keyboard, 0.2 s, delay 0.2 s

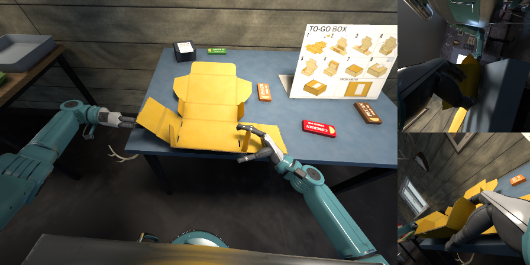R 143 458 288, -99 12 12, 9 -21 97, 96, tips 15 -14 123, 21 110 122, 4 108 125. L -225 470 377, 76 59 28, -64 59 48, 55, tips 15 -12 125, 21 -82 125, 4 -82 125. Base. Head 4 54. Camera 1325, 0 81 59, 100 0 0

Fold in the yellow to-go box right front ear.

R> a1 r1 s2 L> r1 s1 x1
